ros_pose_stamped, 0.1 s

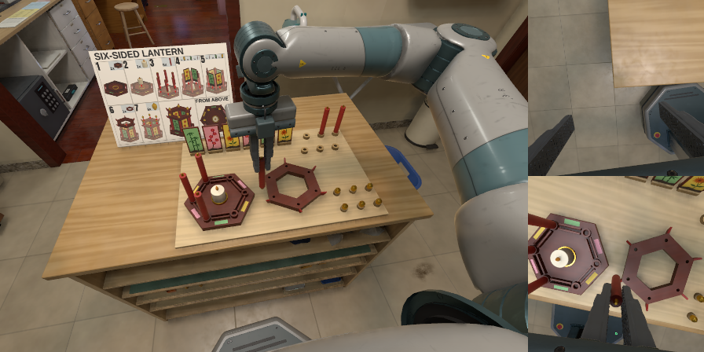R 494 -106 157, 0 -1 -100, 0 -100 1, 16. L 409 443 229, 0 0 -100, 0 -100 0, 128. Base. Head -14 50. Camera 129 -17 571, 62 -16 -77, -25 -97 0
right_pose: {position: {x: 0.4943, y: -0.1057, z: 0.1569}, orientation: {x: 1.000, y: 0.001, z: 0.001, w: 0.005}}
right_gripper: {position: 0.0156}
left_pose: {position: {x: 0.4093, y: 0.4432, z: 0.2289}, orientation: {x: 1.000, y: 0.000, z: -0.001, w: 0.001}}
left_gripper: {position: 0.1280}
base: {forward: 0.0000, left: 0.0000, turn_left: 0.000}
head: {pan: -0.249, tilt: 0.879}

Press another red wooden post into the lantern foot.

right_pose: {position: {x: 0.4670, y: -0.0500, z: 0.1501}, orientation: {x: 1.000, y: 0.001, z: -0.001, w: 0.002}}
right_gripper: {position: 0.0000}
left_pose: {position: {x: 0.4092, y: 0.4432, z: 0.2284}, orientation: {x: 1.000, y: 0.001, z: 0.000, w: 0.000}}
base: {forward: 0.0000, left: 0.0001, turn_left: 0.000}
